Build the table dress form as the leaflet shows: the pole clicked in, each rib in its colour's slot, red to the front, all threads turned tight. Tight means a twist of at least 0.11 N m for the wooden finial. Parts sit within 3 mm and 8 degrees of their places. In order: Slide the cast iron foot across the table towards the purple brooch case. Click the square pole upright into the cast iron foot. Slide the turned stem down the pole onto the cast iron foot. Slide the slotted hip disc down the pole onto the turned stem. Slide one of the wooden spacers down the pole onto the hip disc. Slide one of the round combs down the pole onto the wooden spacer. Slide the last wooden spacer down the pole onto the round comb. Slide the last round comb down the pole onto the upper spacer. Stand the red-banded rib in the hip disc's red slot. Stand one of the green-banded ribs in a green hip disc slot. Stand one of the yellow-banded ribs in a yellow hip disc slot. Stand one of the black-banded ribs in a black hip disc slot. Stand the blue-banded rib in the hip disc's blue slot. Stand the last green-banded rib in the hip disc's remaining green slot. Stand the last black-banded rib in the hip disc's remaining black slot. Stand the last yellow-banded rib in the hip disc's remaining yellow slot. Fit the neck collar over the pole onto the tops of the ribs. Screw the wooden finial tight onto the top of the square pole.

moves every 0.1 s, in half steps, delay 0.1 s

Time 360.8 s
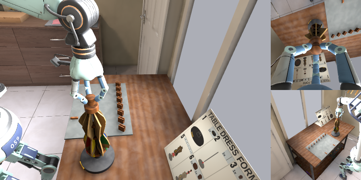C537 R468586353500600500577500564027t500479646i519510646m481511646e383512367

R500502498500608500500
R500502498500610500500
R500502498500610500500
R500502498500610500500
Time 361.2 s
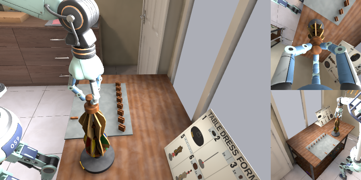C537 R468586353500600500600500498027t500479646i519510646m481511646e383512367

R500502498500610500500
R500502498500608500500
R500502498500606500500
R500502498500610500500i488496495m509492496
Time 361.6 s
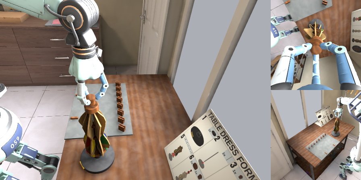C537 R468586353500600500560500420027t500479646i519510646m481511646e383512367

R498502498500610500500
R498502498500610500500
R498502498500612502500
R498502498500608502500
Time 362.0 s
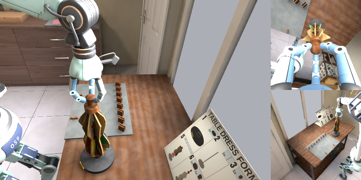C537 R468586353500600500491500400027t500479646i519510646m481511646e383512367

R498502498500608500500
R498502498500608500500
R498502500500610500500
R498502500500610500500
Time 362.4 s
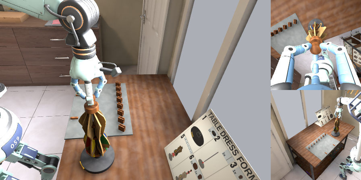C537 R468586353500600500416500446027t500479646i518510646m481510646e383512367

R498502500500604502500
R500502500500564502500
R500502500500522500500
Ri490496496m510494495
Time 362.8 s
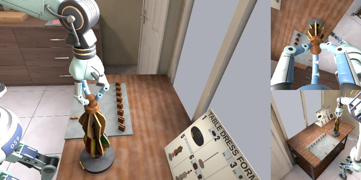C537 R468586353500600501400500492027t500479646i518510646m481510646e383512367

hold
Rt500506498i492497498m508495497
Rt500502499i497499499m503498499
Rt500499500i501500500m499500500
Rt500497500i503502500m497501500
Rt500497500m497502500
hold
Ri501501500m499501500
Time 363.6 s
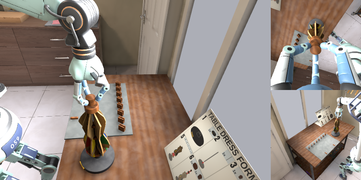C537 R468586353500600501400500492034t500475646i521512646m477512646e383512367

Rt500499500i502501500
R500500500500494500500t500499500m500501500
R500500500500456500500t500499500
R500500500500414500500
R500500500500394500500
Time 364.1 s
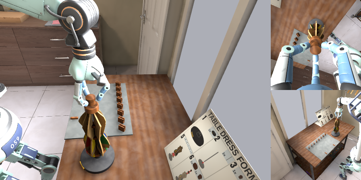C537 R468586353500600500405500469037t500474646i523513646m477513646e383512367

R500500500500392500500
R500500500500392500500
R500500500500394498500
R500500500500394498500
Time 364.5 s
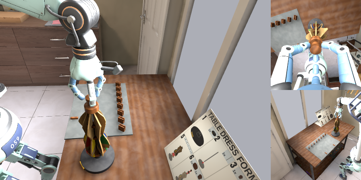C537 R468586353499600500457500410037t500474646i523513646m477513646e383512367

R500500498500390500500
R500500500500390500500
R500500500500390500500
R500500500500392500500
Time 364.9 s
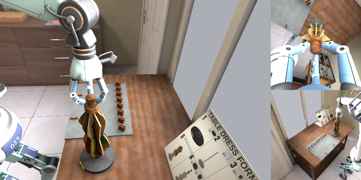C537 R468586352500600500537500407037t500474646i523513646m477513646e383512367

R500500500500392500500
R500500500500392500500
R500500500500390500500
R500500500500392500500
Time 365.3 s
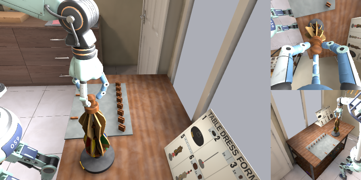C537 R468586352500600500593500464037t500474646i523513646m477513646e383512367

R500502500500392500500
R500502500500390500500
R500500500500390500500
R500500500500394500500
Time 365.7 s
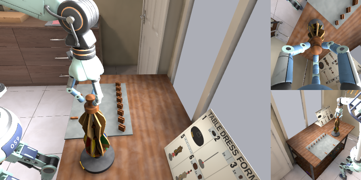C537 R468586352500600500590500544037t500474646i523513646m477513646e383512367

R500500500500392500500
R500500500500394500500
R500500500500394500500
R500500500500392500500
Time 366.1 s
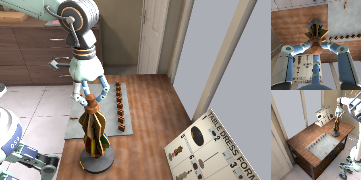C537 R468586352500600500529500596037t500474646i523513646m477513646e383512367

R500500500500390500500
R500500500500390500500
R500500500500392498500t500504500i497498500m503498500
R500500500500392498500
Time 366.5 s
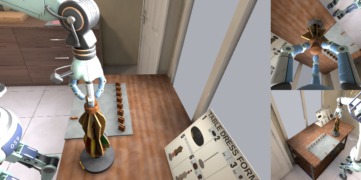C537 R468586352499600500449499586037t500474646i523513646m477513646e383512367

R500500500500410500500t500504500i497498500m503498500
R500500500500482500500t500504500i496498500m504498500
R500500500500564500500t500499500m500501500
R500500500500600500500t500502499i498499499m503498499
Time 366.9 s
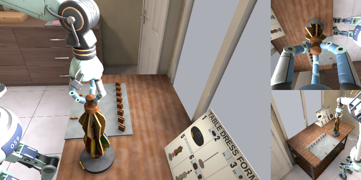C537 R468586353500600500418499558030t500477647i520511646m480512647e383512367

R500500500500608500500t500505498i494497497m507495497
R500500500500610500500t500509497i490495495m511493495
R500500500500608502500t500508497
R500500500500606502500
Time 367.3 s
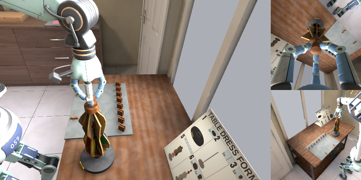C537 R468586353500600500484500599028t500479646i519510646m481512646e383512367

R500500500500606500500
R500500500500610500500
R500500498500610500500
R500500498500610500500
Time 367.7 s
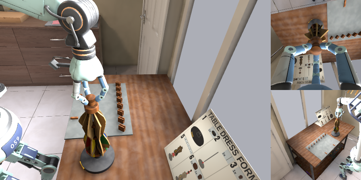C537 R468587353500600500569500572027t500479646i519510646m481512646e383512367

R500498498500608500500
R500498498500608502500
R500500498500610500500
R500500498500608500500
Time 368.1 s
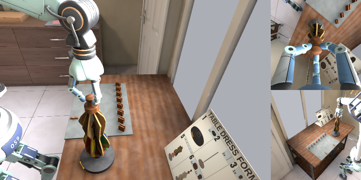C537 R468587353499600500600501509027t500479646i519510646m482512646e383512367

R498498498500608500500i489497495m508493496
R500498498500606500500
R500498498500608500500
R498498498500610500500
